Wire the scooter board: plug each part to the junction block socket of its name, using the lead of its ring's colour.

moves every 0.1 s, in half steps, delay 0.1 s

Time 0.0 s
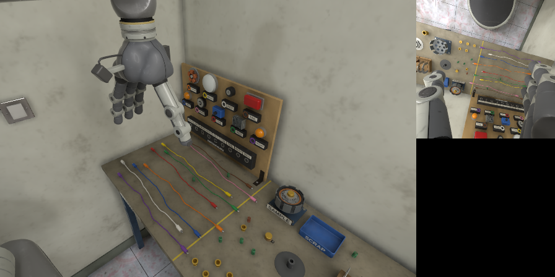C535 R468565357500600500419500559152t500408676i530590678m500590678r470590678e399507287

hold
Ri500503499r500503499
Ri500513494r500513494
Ri500521490r500521490
Ri500528482r500528482
Ri500521485r500521485
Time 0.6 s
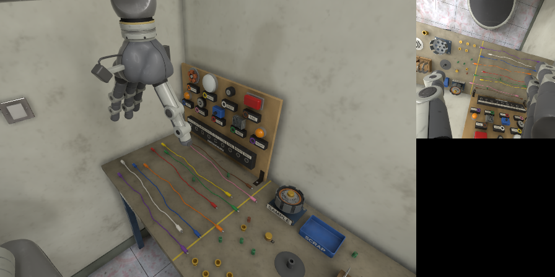C535 R468565357500600500419500559152t500408676i530611668m500590678r470611668e399507287

Ri500512490r500512490
hold
Ri500508494r500508494
Rt500501500i500507494m500499500r500507494
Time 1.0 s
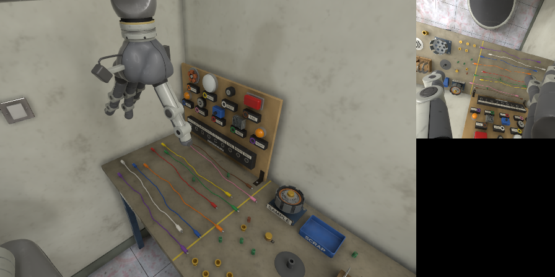C535 R468565357500600500419500559152t500407676i530618663m500590678r470618663e399507287

R500492500t500509500m500491500
R500482500t500512500m500488500
R500482500t500511500m500489500
Rt500509499m500490499
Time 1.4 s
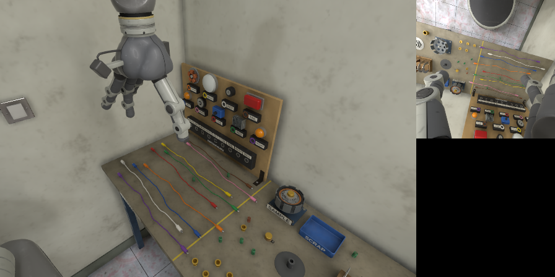C535 R468562357500600500419500559140t500416677i530625657m500580679r470625657e399507287

Rt500508499m500489499
Rt500507500m500489500
Rt500507500m500488500
Rt500507500m500488500
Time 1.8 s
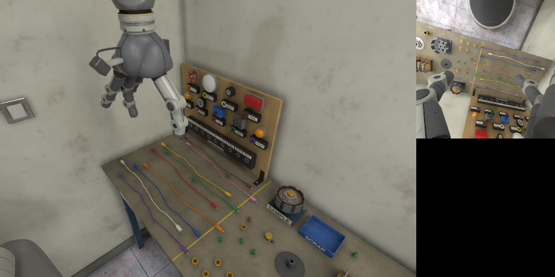C535 R468562357500600500419500559117t500426676i530625657m500566678r470625657e399507287

Rt500507500m500488500
R500498500t500508500m500488500
R500492500t500508500m500488500e500494500
R500482500t500509500m500488495e500482500
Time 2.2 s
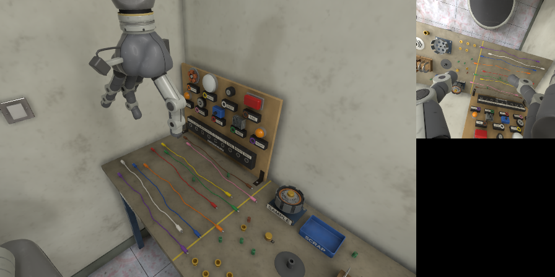C535 R468561357500600500419500559097t500433676i530625657m500553678r470625657e399507287

R500470500t500509500m500488490e500468500
R500458500t500510499m500487483e500460500
R500448500t500510499m500489486e500458500
R500450500t500510500m500490492e500458500
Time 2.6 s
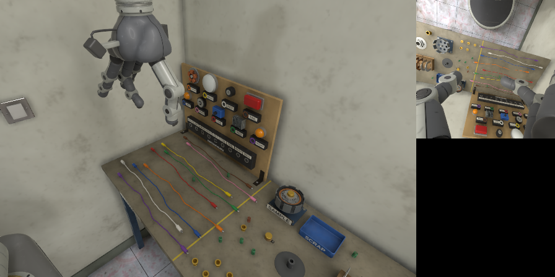C535 R468553357500600500419500559071t500443676i530625657m500536665r470625657e399501287

R501456499t500511494m500490497e500458500
R501458499t500512489m500488499e500458500
R500458500t500512485m500487499e500458500
R500460500t500513486m500488500e500458500
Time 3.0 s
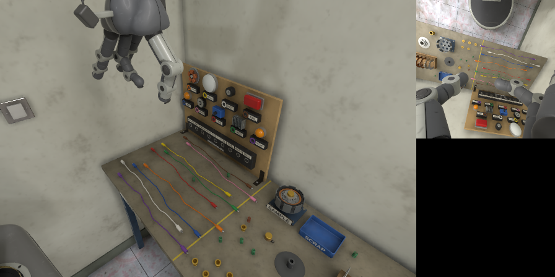C535 R468543357500600500419500559044t500457669i530625657m500524660r470625657e399491287

R500460500t500510491m500495500e500458500
R500460500t500508496m500495500e500458500
R500460500t500506499e499458499
R500458500t500505501e499458499
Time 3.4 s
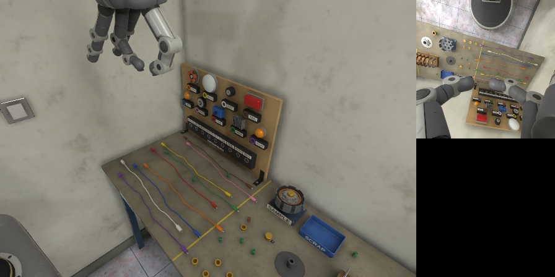C535 R468534357500600500419500559024t500469657i530625657m500516660r470625657e399482287

R500462500t500507501e499458499
R500474500t500513500e499462499
Rt500505498i500499501m500494497r500499501
R500498500t500502499i500500499m500499500r500500499
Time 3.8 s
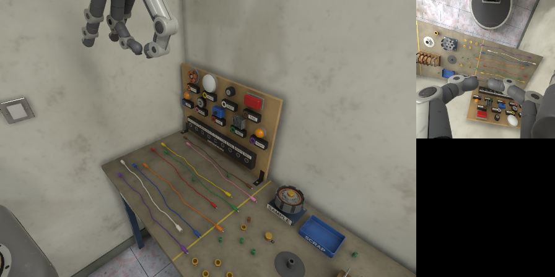C535 R468527357500600500419500559011t500479658i530625657m500513659r470625657e399472287

Rt500504500m500500501
Ri500501499r500501499
Rm500502501
Rt500504498i500503497m500495497r500503497
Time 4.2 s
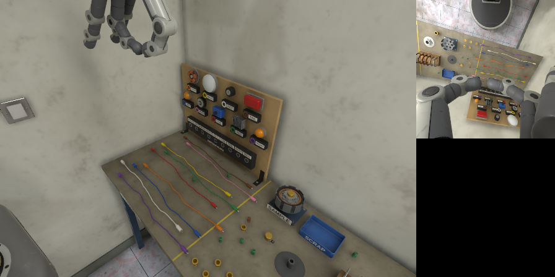C535 R468527357500600500419500559008t500482658i530622660m500513660r470622660e399472287

Rt500502500i500504496m500501500r500504496 B503500505
Rt500502500 B509500515
Ri500503497r500503497 B518500528
B525501539
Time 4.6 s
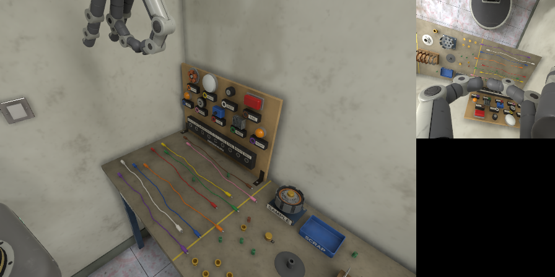C535 R467527360500600501418500557006t500484658i530621660m500513660r470621660e400472289

R500500506 B532501550
B537502558
R499500501i500503497r500503497 B542503566
B545503571
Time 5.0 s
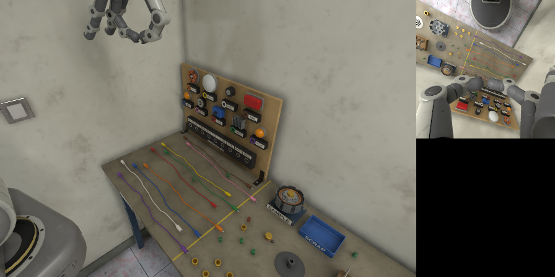C535 R458527388500600500408500540006t500484658i530620661m500513660r470620661e406472306

B547503572
Ri500503497r500503497 B549503574
B548503574
Ri500503497r500503497 B546503572
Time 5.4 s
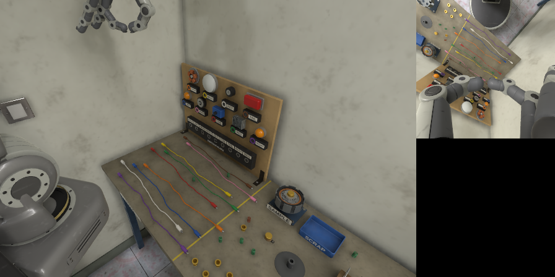C535 R443527415500600500402500521006t500484658i530618662m500513660r470618663e409472321

Ri500503497r500507494 B542503567
Ri500503497 B538503559
B533502550
Ri500505496 B527501539
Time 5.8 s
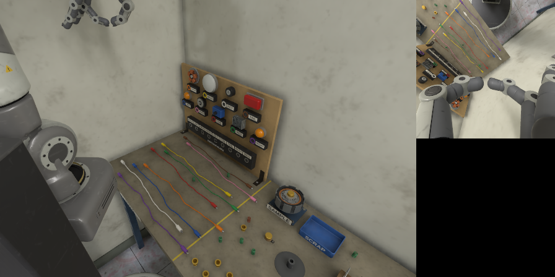C535 R421527441500600500400500499006t500484658i530616665m500513660r470624658e408472344

Ri500506495 B520501529
B512501519
R502498496i500505496 B504501508
R504498496i500505496
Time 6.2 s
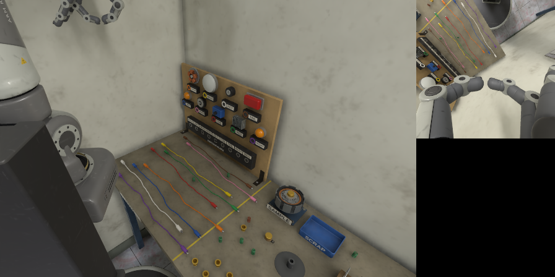C535 R414527447500600500400500493006t500484658i530619662m500513660r470625657e407472349

Ri500505496
Ri500504497
hold
hold
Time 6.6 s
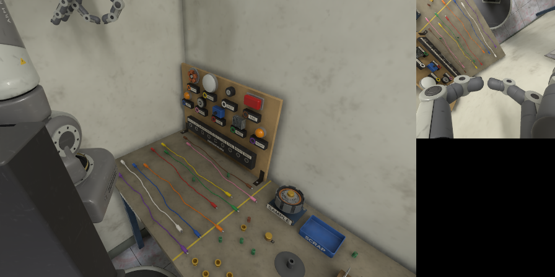C535 R415527447500600500400500493006t500484658i530624658m500513660r470625657e407472349

hold
R500500500
hold
hold
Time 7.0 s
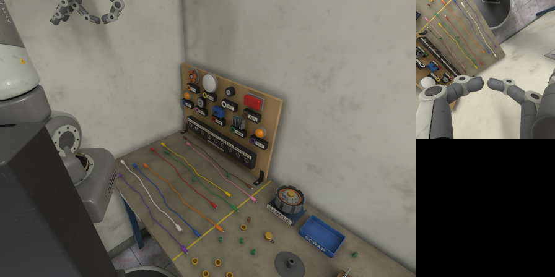C535 R415527447500600500400500493006t500484658i530624658m500513660r470625657e407472349

R507518505 B500500500
R512538511500500497500
R517562517499502496500
R520578520500502494500
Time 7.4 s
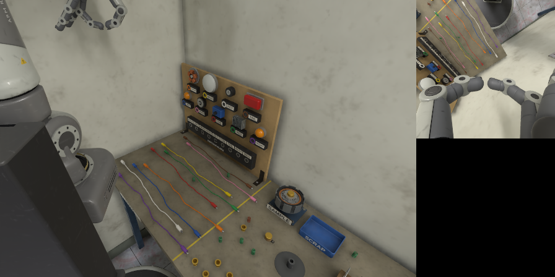C535 R416533448501600500400501493006t500484658i530624658m500513660r470625657e407472350

R523590523500502494500
R524598521502500493500
R524602521502500493500
R524602521505502493500
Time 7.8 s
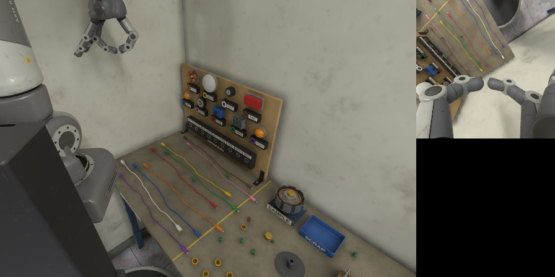C535 R422557454506600499400506495006t500484658i530624658m500513660r470625657e409473357

R523602520505502493500
R522602518505502493500
R522602518506502492500
R522602516506500492500
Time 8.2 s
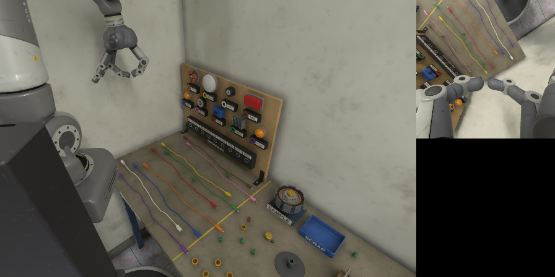C535 R427580458512599501401512497006t500484658i530624658m500513660r470625657e411474366

R522602513509500492500
R522602513509500492500
R522602510508500491500
R522602507508500491500
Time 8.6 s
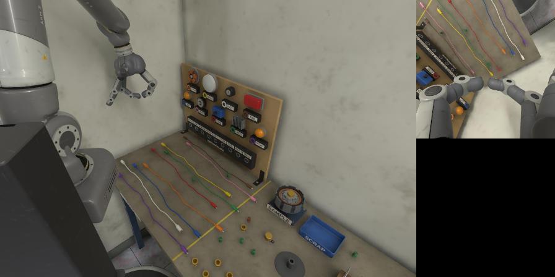C535 R433603461518598506402518499006t500484658i530624658m500513660r470625657e414477377

R521602506510500491500
R521598503510500491500
R521590500510500491500
R520584498509500492500
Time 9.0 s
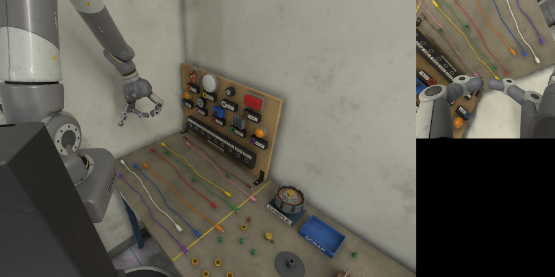C535 R437622462524597511403524500006t500484658i530624658m500513660r470625657e415480388

R519576497508498491500
R519568494506498489500
R517562493505498490500
R517558495504498489500
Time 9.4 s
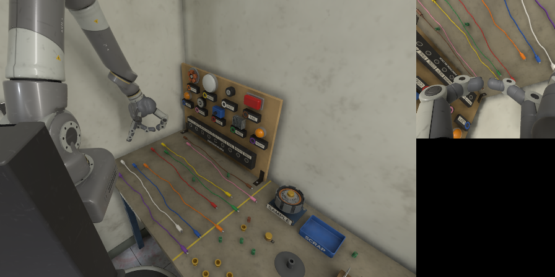C535 R441639461530594515405530501006t500484658i530624658m500513660r470625657e411487401

R517554493502498487500
R515548492501498486500
R509528495
hold
